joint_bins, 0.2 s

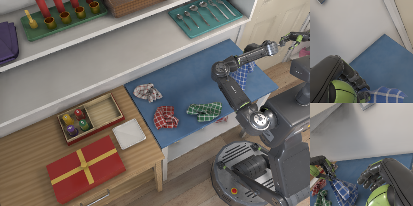R joints 8 71 9 94 -42 73 -169, 409 -330 1062, -24 91 -34, 97 26 1, 40, tips 15 19 124, 21 74 125, 4 75 126, -12 75 122, -28 77 109. L joints 96 2 -80 99 57 -99 88, 451 -106 1034, 7 -2 -100, -100 7 -7, 0, tips 16 -37 125, 21 -51 126, 4 -49 127, -13 -47 122, -28 -49 109. Torso joints 376. Base. Camera -269 856 2206, 50 -21 -84, -45 -89 -4

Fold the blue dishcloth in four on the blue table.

128 128 128 128 128 128 128 107 128 128 128 128 128 128 128 128 128 128 128 128 128 128 128 144 129 130 127 142 129 127 0 128 128 128 128 128 128 128 128 128 128 128 128 128 128 128 128 128 128 128
